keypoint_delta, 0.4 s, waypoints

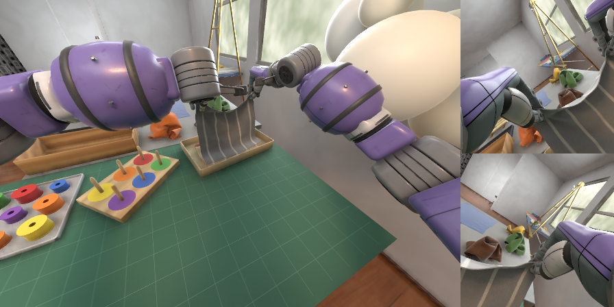R 76 167 562, -16 86 48, -27 -51 82, 0, tips 15 43 124, 22 50 126, 4 47 125, -12 47 122. L -86 167 458, -13 86 49, 21 51 -84, 0, tips 14 -40 124, 22 -48 125, 4 -48 126, -12 -47 122. Base. Head 0 37. Camera 363, 0 60 80, 100 0 0

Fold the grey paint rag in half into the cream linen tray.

R488522517500500502500500501t505534480i496477489m501490494r500501500 L488522518502502496500497503t506464480i496521488m501513492r500499500 B500500500 E500500
